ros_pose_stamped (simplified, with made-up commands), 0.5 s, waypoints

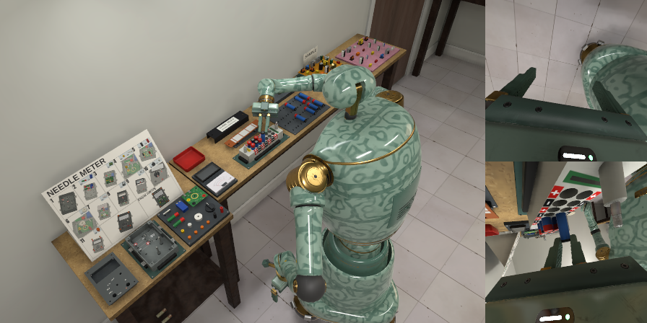R 516 12 902, -52 74 -43, -82 -58 -1, 17. L 108 341 497, 0 0 -100, 1 -100 0, 110. Base. Camera -347 895 1983, 53 -46 -71, -71 -70 -7
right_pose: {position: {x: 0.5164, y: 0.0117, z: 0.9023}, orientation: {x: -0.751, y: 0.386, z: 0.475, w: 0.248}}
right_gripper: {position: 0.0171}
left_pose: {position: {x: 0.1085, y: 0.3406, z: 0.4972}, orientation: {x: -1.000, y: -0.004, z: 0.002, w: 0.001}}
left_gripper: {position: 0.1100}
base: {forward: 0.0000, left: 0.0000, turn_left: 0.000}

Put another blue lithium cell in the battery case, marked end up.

right_pose: {position: {x: 0.5168, y: 0.0119, z: 0.8893}, orientation: {x: -0.751, y: 0.386, z: 0.475, w: 0.248}}
right_gripper: {position: 0.0113}
left_pose: {position: {x: 0.1085, y: 0.3406, z: 0.4973}, orientation: {x: -1.000, y: 0.000, z: 0.000, w: 0.000}}
base: {forward: 0.0000, left: -0.0001, turn_left: 0.000}
